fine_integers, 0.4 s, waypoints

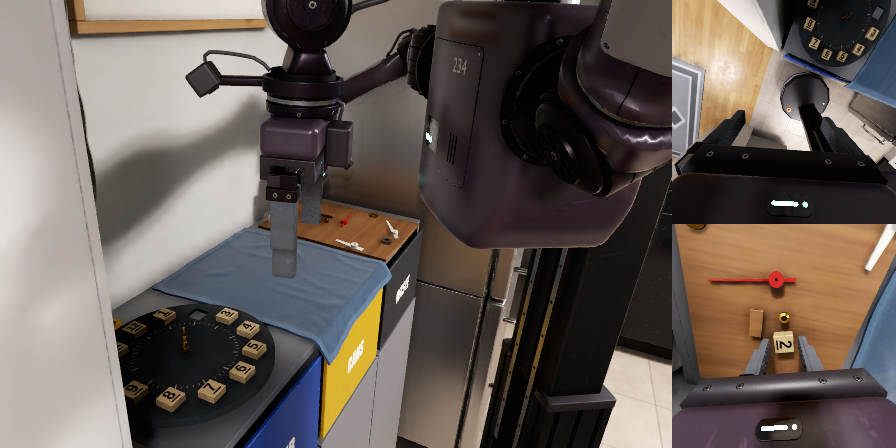R 227 -644 34, -1 0 -100, 33 94 0, 40. L 329 158 342, 0 0 -100, -28 -96 0, 110. Base. Camera 365 605 553, -14 -90 -40, -99 14 5
22684,-64366,3373,-5303,-30896,-58,3997,32885,15808,34187,31089,-4494,18,11000,0,0,0

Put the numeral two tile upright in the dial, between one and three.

22671,-64399,2885,-5335,-30976,-44,1696,32861,15823,34187,31085,-4493,24,11000,5,11,2
